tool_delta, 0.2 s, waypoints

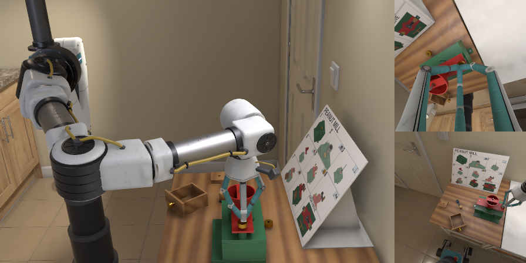R 79 638 916, 1 98 17, -89 9 -45, 0, tips 0 -7 197, 5 2 197, -4 1 197. Camera 779, -2 40 92, 100 6 0

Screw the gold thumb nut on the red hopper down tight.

R502502512t500494502i504503502m496503502
